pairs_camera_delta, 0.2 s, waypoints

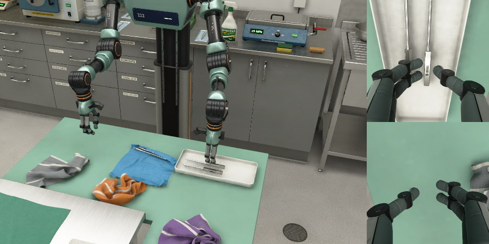R -391 29 1678, 11 85 51, -32 51 -80, 27, tips 0 -23 145, 12 21 147, -12 21 146. L 118 145 1582, -1 84 54, 31 -51 80, 17, tips 0 17 145, 12 -16 146, -12 -16 146. Base. Camera 1884, 1 -84 -55

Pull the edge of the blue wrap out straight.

R: position x=-1 y=+0 z=+0 rotation rx=-0.3 ry=+0.0 rz=-0.3 grip=+1 thumb thumb_x=+0 thumb_y=+0 thumb_z=+0 index index_x=+0 index_y=+1 index_z=+0 middle middle_x=+0 middle_y=+1 middle_z=+1 | L: position x=+0 y=-3 z=-3 rotation rx=+0.1 ry=+0.0 rz=+0.0 grip=+1 thumb thumb_x=+0 thumb_y=+1 thumb_z=+0 index index_x=+0 index_y=+1 index_z=+0 middle middle_x=+0 middle_y=+0 middle_z=+0 | base forward=+0 left=+1 turn_left=+0.0
